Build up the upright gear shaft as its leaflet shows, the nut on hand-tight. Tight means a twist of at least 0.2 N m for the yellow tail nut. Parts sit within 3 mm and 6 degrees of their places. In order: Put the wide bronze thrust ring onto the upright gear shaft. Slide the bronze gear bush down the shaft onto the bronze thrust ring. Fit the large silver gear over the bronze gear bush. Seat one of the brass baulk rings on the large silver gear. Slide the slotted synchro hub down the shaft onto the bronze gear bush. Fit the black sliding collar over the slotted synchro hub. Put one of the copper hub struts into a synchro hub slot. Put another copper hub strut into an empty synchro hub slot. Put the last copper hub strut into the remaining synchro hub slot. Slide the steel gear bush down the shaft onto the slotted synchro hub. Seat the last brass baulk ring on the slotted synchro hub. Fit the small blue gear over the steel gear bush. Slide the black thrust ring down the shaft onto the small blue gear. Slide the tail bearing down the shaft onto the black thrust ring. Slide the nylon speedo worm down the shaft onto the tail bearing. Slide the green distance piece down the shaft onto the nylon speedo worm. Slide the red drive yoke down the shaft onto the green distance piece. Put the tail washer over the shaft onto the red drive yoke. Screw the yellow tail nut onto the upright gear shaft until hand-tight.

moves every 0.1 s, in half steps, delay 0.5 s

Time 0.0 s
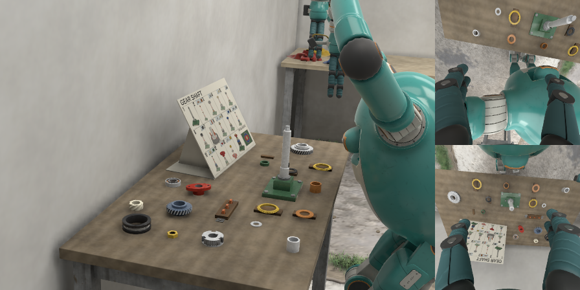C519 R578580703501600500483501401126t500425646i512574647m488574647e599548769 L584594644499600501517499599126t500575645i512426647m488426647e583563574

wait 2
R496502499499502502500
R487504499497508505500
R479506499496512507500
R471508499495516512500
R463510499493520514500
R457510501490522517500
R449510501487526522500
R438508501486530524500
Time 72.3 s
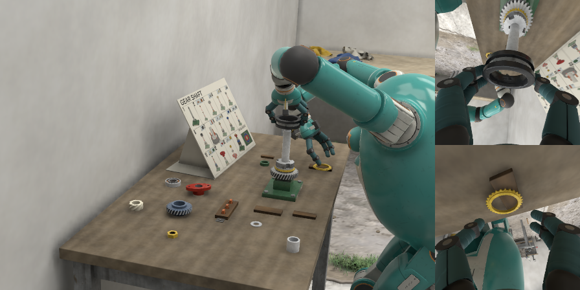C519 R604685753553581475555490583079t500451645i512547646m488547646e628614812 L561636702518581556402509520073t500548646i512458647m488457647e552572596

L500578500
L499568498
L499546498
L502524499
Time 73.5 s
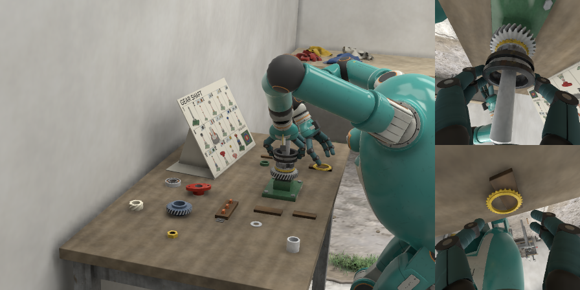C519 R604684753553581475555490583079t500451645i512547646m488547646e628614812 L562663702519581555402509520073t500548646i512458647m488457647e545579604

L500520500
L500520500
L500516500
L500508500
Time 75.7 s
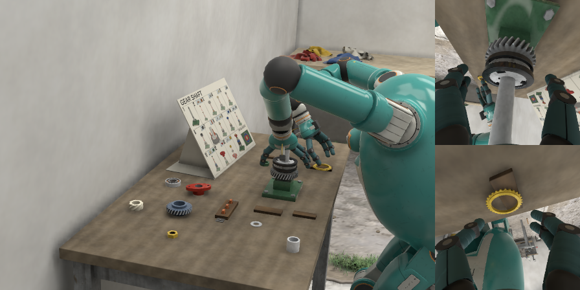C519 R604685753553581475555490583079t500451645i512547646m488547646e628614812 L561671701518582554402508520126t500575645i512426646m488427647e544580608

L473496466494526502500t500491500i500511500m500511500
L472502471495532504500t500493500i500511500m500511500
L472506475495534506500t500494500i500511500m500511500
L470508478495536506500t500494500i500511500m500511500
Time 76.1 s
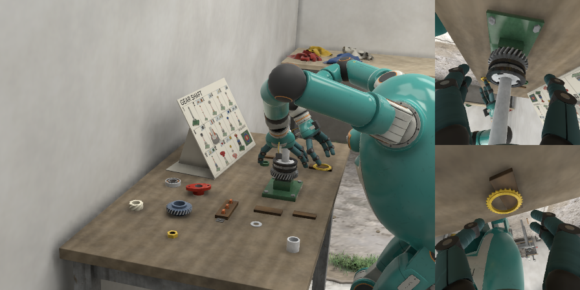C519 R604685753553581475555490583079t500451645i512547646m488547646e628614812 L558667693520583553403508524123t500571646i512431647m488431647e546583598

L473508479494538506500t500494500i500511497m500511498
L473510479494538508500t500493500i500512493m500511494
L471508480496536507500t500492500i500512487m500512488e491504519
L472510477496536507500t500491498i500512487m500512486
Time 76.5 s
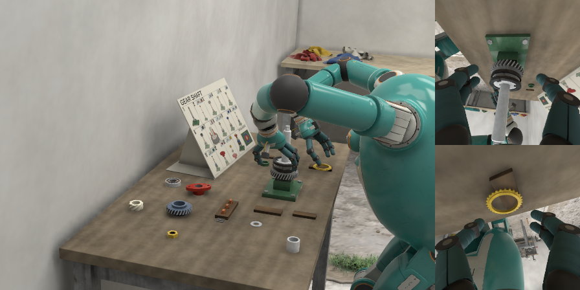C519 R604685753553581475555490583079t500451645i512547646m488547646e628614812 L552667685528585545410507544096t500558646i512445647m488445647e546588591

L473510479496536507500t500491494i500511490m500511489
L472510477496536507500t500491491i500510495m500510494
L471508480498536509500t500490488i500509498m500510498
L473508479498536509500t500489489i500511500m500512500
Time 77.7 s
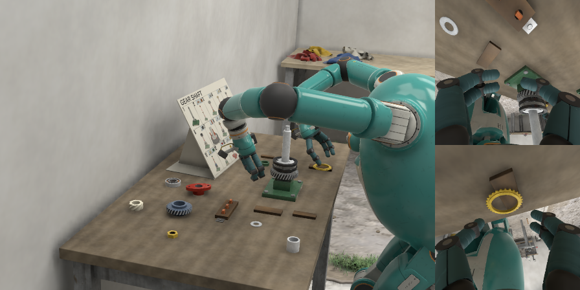C519 R604685753553581475555490583079t500451645i512547646m488547646e628614812 L534673670535593509471501596030t500528629i512481631m488481631e541595598

L474510476502536508500t500498499i500503499m500503499
L474510476504538507500t500499500i500501500m500501500
L472508477504536507500t500496499i500503499m500503499
L472508477504536507500t500499501i500499501m500498501
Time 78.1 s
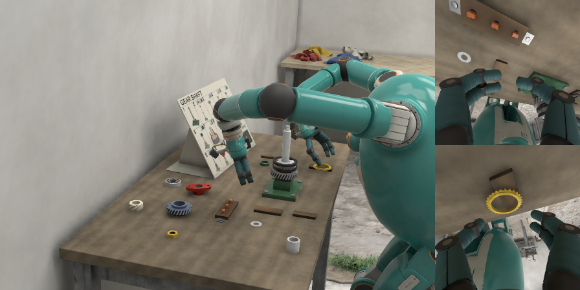C519 R604685753553581475555490583079t500451645i512547646m488547646e628614812 L528675665530595502499499600021t500521630i512483631m488483631e541595599

L474510476506536506500m500498500
L474510476506536506500t500500501
L474510476506534506500m500499500e503498491
L477510480506532505500i500499500
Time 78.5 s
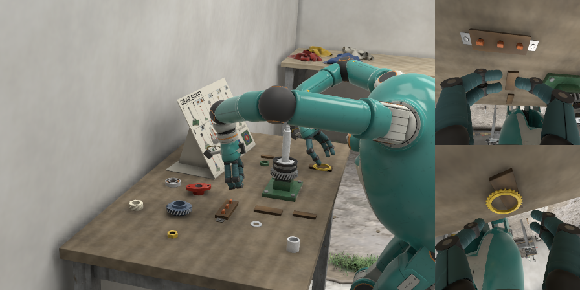C519 R604685753553581475555490583079t500451645i512547646m488547646e628614812 L522677659524597497527497596018t500519629i512484630m488485630e541597599

L480510481507528504500
L481514485505522503500
L486520488502516501500
L492526494502512501500
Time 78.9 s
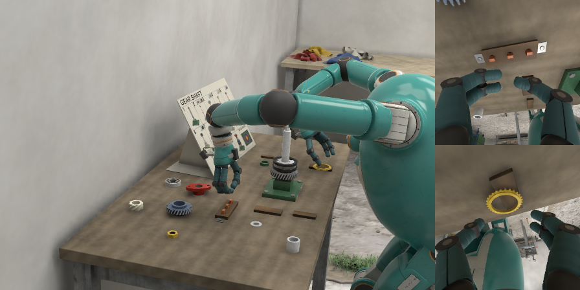C519 R604685753553581475555490583079t500451645i512547646m488547646e628614812 L515679654518598495552495585018t500518630i512484631m488483630e541599596

L497528497502508501500
L499524498
hold
hold
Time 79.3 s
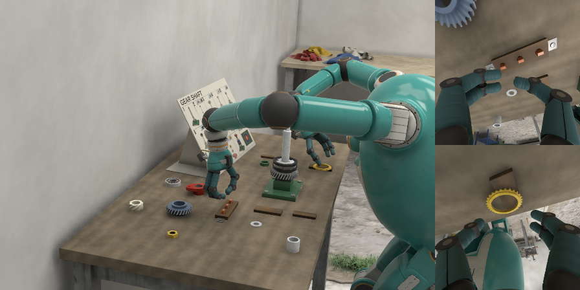C519 R604684753553581475555490583079t500451645i512547646m488547646e628614812 L511682650514599495568494573018t500518630i512483631m488483630e542600594

hold
L498514499t500499499i500501499m500501500
L498528499t500497499i500503499m500502500
L499532498t500499500i500501500m500501500
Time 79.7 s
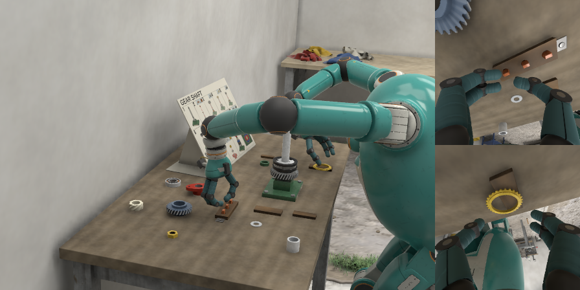C519 R604685753553581475555490583079t500451645i512547646m488547646e628614812 L510687650514599496572493569018t500518630i512483631m488483630e541602594

L500524500t500498499i500502499m500501499
L501514502t500501500i500499500m500500501
Lt500499500i500501500m500501500
Lt500499500i500501500m500502500
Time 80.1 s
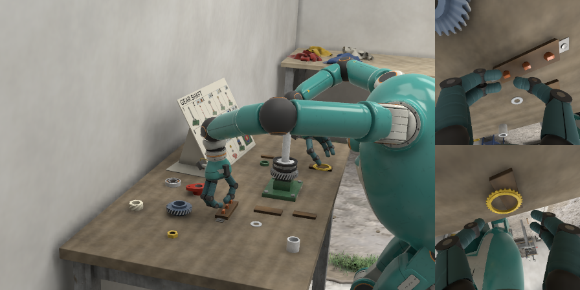C519 R604684753553581475555490583079t500451645i512547646m488547646e628614812 L510690650514599496571493570017t500518629i512483630m488483630e541603594

Lt500497501i500503501m500503500
Lt500496500i500504500m500505500
Lt500496500i500504500m500505500
Lt500496500i500505500m500505500
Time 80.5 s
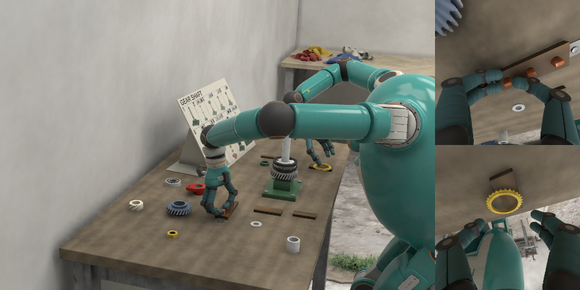C519 R604685753553581475555490583079t500451645i512547646m488547646e628615812 L510694650514599496571493570014t500516629i512485630m488484630e541606595

Lt500501500i500505500m500501500
Li500505500m500500499
Li500505500m500500499
Lt500498499i500500499m500502499
Lt500496499i500500499m500503499
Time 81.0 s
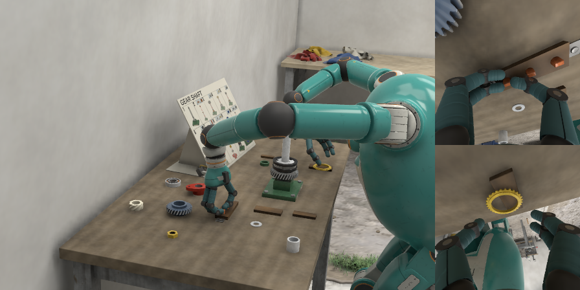C519 R604685753553581475555490583079t500451645i512547646m488547646e628614812 L510694650514599496571493570007t500513630i512489630m488488631e541606595

hold
hold
L499492498m500504498
L500484500
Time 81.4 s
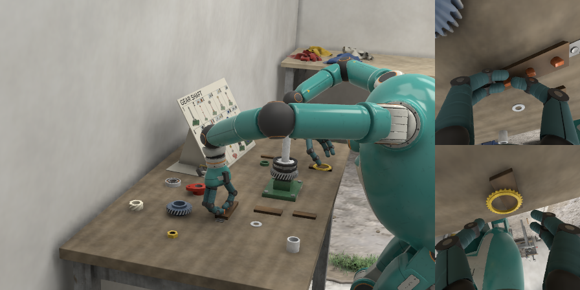C519 R604685753553581475555490583079t500451645i512547646m488547646e628615812 L510694650514599496571493570005t500514629i512494630m488488631e541606595

L501476502500502500500
L507472504500506500500
L527462513500516500500
L549456523500528500500
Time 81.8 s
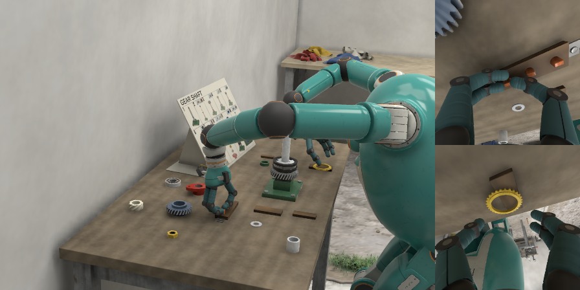C519 R604685753553581475555490583079t500451645i512547646m488547646e628614812 L510694650514599496571493570004t500512630i512494630m488488631e541606595

L567452534499538498500e505466503
L579454539499546498500e501466516
L584454542498548499500
L586454541498548499500
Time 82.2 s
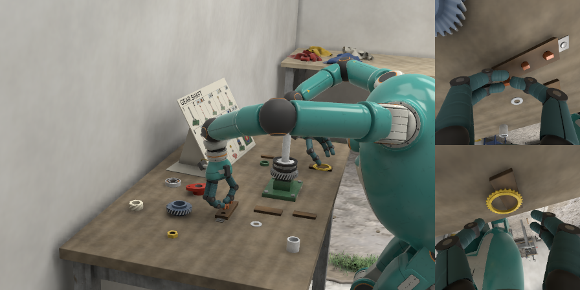C519 R604685753553581475555490583079t500451645i512547646m488547646e628614812 L511688650513599496574493567004t500512630i512494630m488489631e541604594

L583454540499548496500
L583454540499548496500
L584454542499548498500
L584454542499548498500
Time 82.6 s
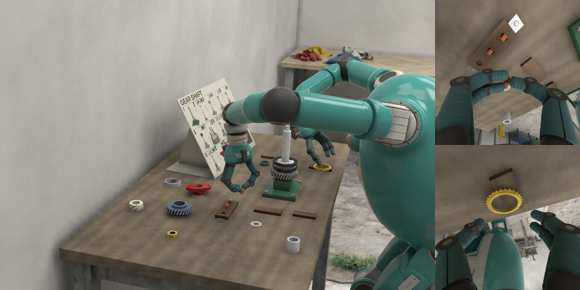C519 R604684753553581475555490583079t500451645i512547646m488547646e628614812 L527678658511599491591493541004t500512630i512494630m488489631e542597595

L586454541497548497500e499464559
L584454542498548499500
L584454543499548498500
L580458545499550498500
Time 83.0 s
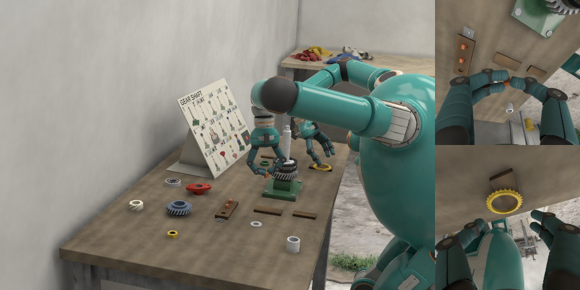C519 R604685753553581475555490583079t500451645i512547646m488547646e628614812 L545667666508599486600493506004t500512630i512494630m488489631e542591601

L570468552498554499500
L559480564498558499500e512484597
L535498573498560499500e514498596
L512516580498560499500e512514588
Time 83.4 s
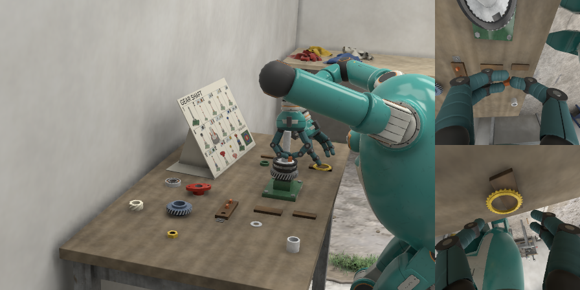C519 R604685753553581475555490583079t500451645i512547646m488547646e628615812 L564657676502598483595492469004t500512630i512494630m488489631e541584614

L491532582498558499500
L476542580500554500500
L467546564500548500500
L463546543500538500500
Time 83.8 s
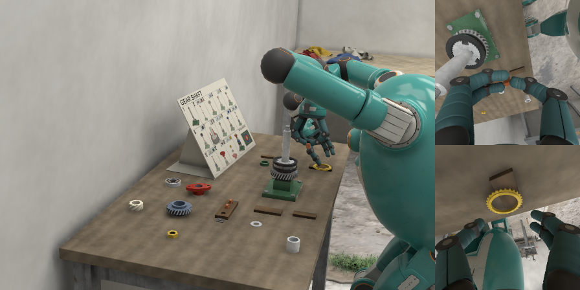C519 R604684753553581475555490583079t500451645i512547646m488547646e628614812 L578651688495598482573491433004t500512630i512494630m488489631e543579633

L464540511502522501500
L469532486502510501500
L481518485
hold
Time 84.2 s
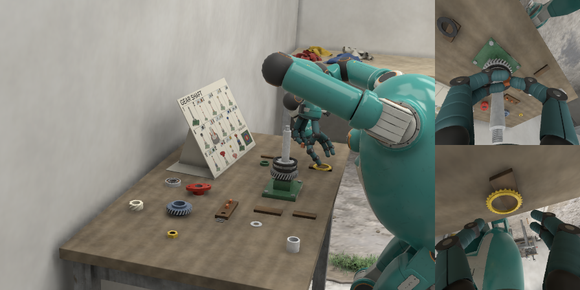C519 R604685753553581475555490583079t500451645i512547646m488547646e628615812 L576658706488598483539489408004t500512630i512494630m488489631e546585651

hold
hold
L499502498500496500500
L499504498500492500500
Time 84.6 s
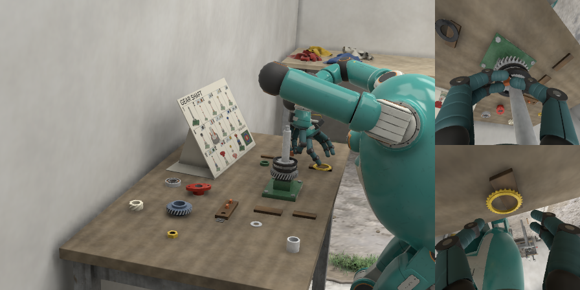C519 R604684753553581475555490583079t500451645i512547646m488547646e628615812 L568666707485598486524490404004t500512630i512494630m488489631e544592652

L498506499500488500500
L498506499501488502500
L499506498501490502500
L501508498500494500500
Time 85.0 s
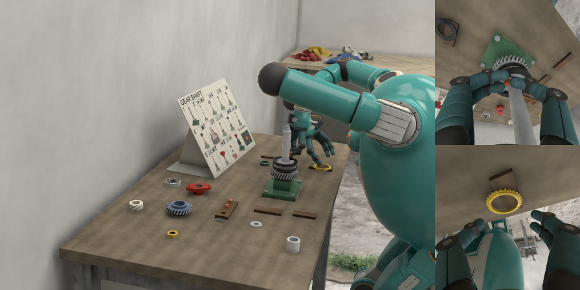C519 R604685753553581475555490583079t500451645i512547646m488547646e628615812 L568667707485598486525490404004t500512630i512494630m488489631e543592651

L500510500
L500512500
L500508500
hold
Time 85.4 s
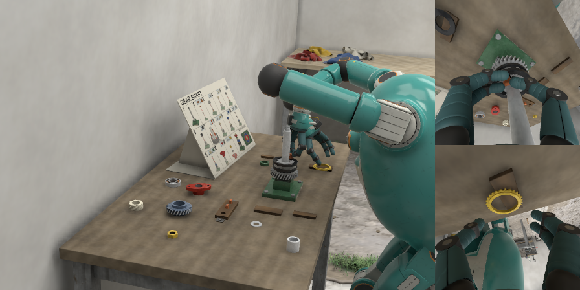C519 R604685753553581475555490583079t500451645i512547646m488547646e628615812 L568668707485598485533490406004t500512630i512494630m488489631e543593651

hold
Lt500499499m500502499
Lt500500499m500501500
Lt500502500i500498500m500498500
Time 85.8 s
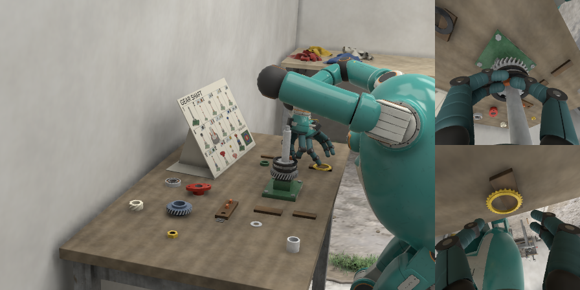C519 R604685753553581475555490583079t500451645i512547646m488547646e628615812 L568670707486598485534490407004t500512630i512494630m488489631e543594651

Lt500503500i500497500m500497500
Lt500504500i500493500m500495500
Li500493501m500497500
hold
hold
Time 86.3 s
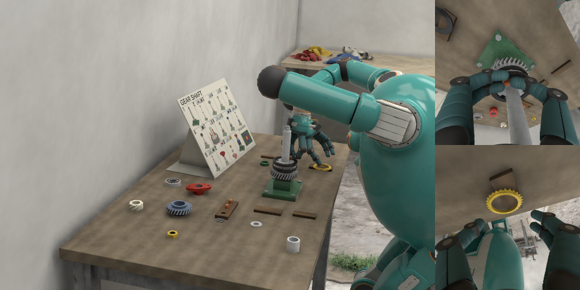C519 R604685753553581475555490583079t500451645i512547646m488547646e628615812 L568670707486598485534490407004t500512629i512494629m488489631e543594651

hold
Li500499500
hold
hold
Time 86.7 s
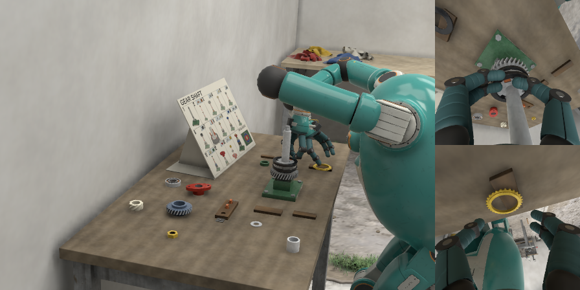C519 R604685753553581475555490583079t500451645i512547646m488547646e628615812 L568670707486598485534490407013t500516629i512487630m488485631e543594651

hold
L508478506500498500500t500502500i500498500m500498499
L515454508502496499500e512466507
L522430496502488499500m500499500
L523412478500478500500
L523406464500470500500
L522406456500468500500
L521404452499466498500e512442450
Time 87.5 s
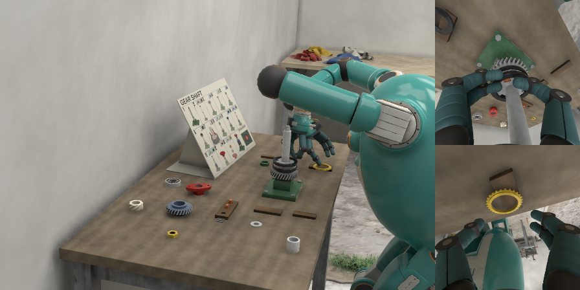C519 R604685753553581475555490583079t500451645i512547646m488547646e628615812 L568668707486598485535490407015t500517629i512485630m488484631e543593651

L517406453499464498500e515442447
L509412447502456499500e516448437
L495426441502448499500e513460425
L471462440499442498500e501486420
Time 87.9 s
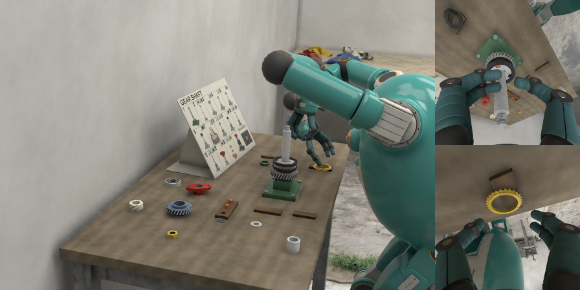C519 R604685753553581475555490583079t500451645i512547646m488547646e628614812 L573651703488598484548491413018t500518629i512483630m488483631e545582647

L450498444500440500500e495504420
L432538454500444500500e487524429
L424560464502450499500e484536440
L424572469502454499500
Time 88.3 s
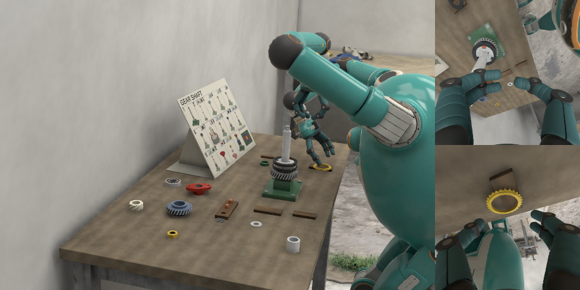C519 R604685753553581475555490583079t500451645i512547646m488547646e628614812 L577630692494598483571492430018t500518629i512483630m488483631e548570634

L424574471501456502500
L427572472501458502500
L427572472501458502500
L427572472501456502500e493536469
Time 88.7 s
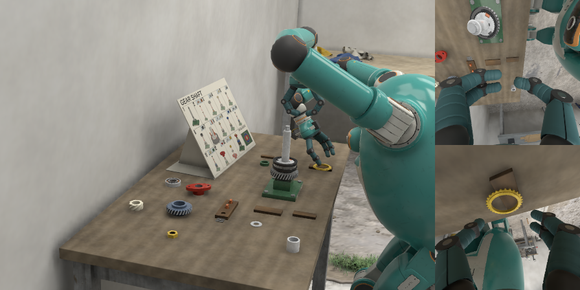C519 R604684753553581475555490583079t500451645i512547646m488547646e628614812 L567628680502598483594492467018t500518629i512483630m488483631e548570617

L426572470501456502500e495532470
L427572472501458502500e493536477
L427572472501458504500e492536481
L427574472501458504500e493538485
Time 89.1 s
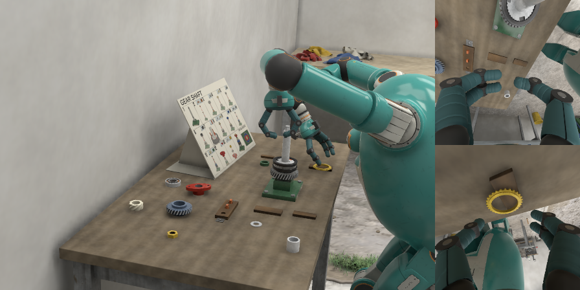C519 R604684753553581475555490583079t500451645i512547646m488547646e628614812 L550644673508599485600492501018t500518629i512483630m488483631e544580607

L427572472501458502500e493540490
L432570475501460502500e491538498
L441568478501466504500e492532502
L464564486501478502500
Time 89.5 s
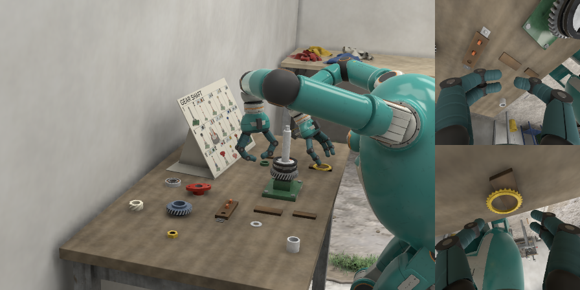C519 R604684753553581475555490583079t500451645i512547646m488547646e628614812 L534660667512599489594492534018t500518629i512483630m488483631e542588602

L484552494501490502500
L496528499
hold
hold
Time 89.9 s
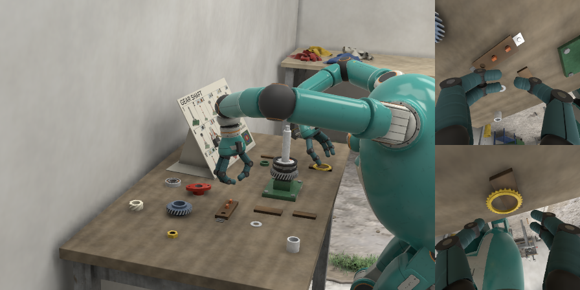C519 R604684753553581475555490583079t500451645i512547646m488547646e628614812 L518676661514599494578493562018t500518629i512483630m488483631e541597600

L500514500t500499500
L499528498500502500500t500497499i500501499m500502499
L499532498t500498500i500502500m500502500
L500524500t500498499i500501499m500502499
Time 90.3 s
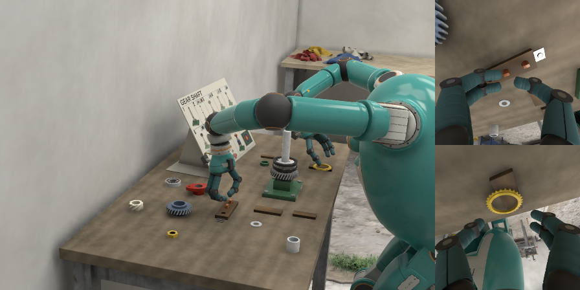C519 R604685753553581475555490583079t500451645i512547646m488547646e628615812 L513687659514599496571493570018t500518629i512483630m488483631e539602601

L500514500t500498499i500501500
L500506500i500501499m500501499
Lt500500501i500500501m500501500
Lt500500501i500501500m500501500
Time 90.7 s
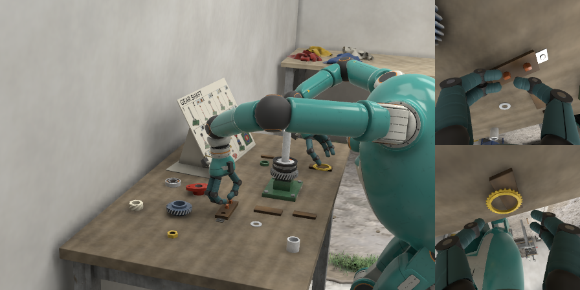C519 R604685753553581475555490583079t500451645i512547646m488547646e628615812 L513691659513599496572493569017t500518629i512483630m488483631e539604601

Lt500497501i500504501m500504501
Lt500496501
Lt500496501i500504501m500504501
Lt500499500i500505500m500505500
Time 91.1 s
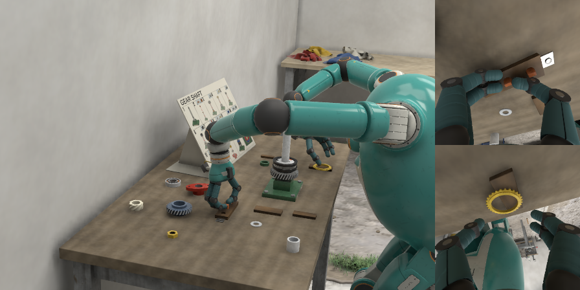C519 R604684753553581475555490583079t500451645i512547646m488547646e628615812 L513694659513599496572493569013t500515628i512485630m488485630e539606602

Lt500501500i500505500m500500499
Li500505500m500500499
Lt500499499i500500499m500502499
Lt500497498i500500499m500504499
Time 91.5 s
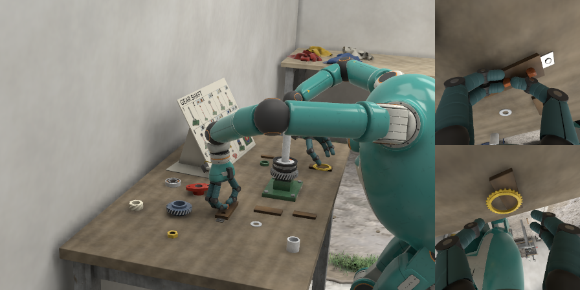C519 R604685753553581475555490583079t500451645i512547646m488547646e628615812 L513694659513599496572493569007t500513630i512488630m488488631e539606602

Li500500499
hold
hold
L500492500
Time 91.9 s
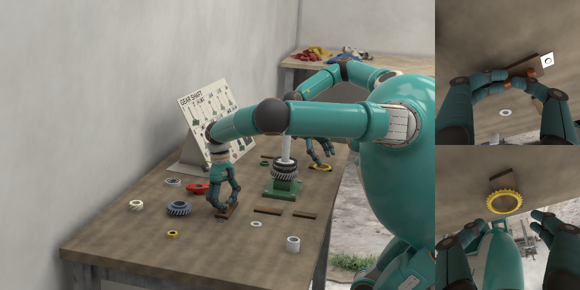C519 R604685753553581475555490583079t500451645i512547646m488547646e628615812 L513694659513599496572493569006t500514630i512493631m488488631e539606602

L500482500
L501476502
L506472506
L521462529499500498500
